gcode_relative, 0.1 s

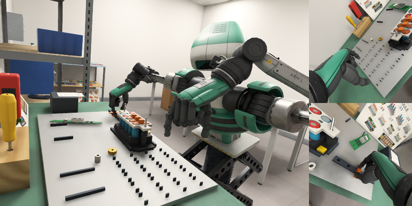R 480 -220 39, 0 -1 -100, 100 -1 0, 3, tips 15 33 124, 16 60 125, 6 44 72, -10 40 63, -21 39 57. L 510 270 147, 0 1 -100, -94 34 0, 53, tips 16 -1 125, 15 -93 125, 6 -43 74, -10 -41 66, -22 -39 59. Base. Camera 821 587 313, -54 -81 -24, -84 52 13

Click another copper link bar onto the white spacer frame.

T1 G91 G1 X-0.1 Y0.0 Z2.0 A0.0 B0.0 C0.0 S0.0
T2 G91 G1 X0.0 Y0.0 Z0.0 A0.0 B0.0 C0.0 S53.4
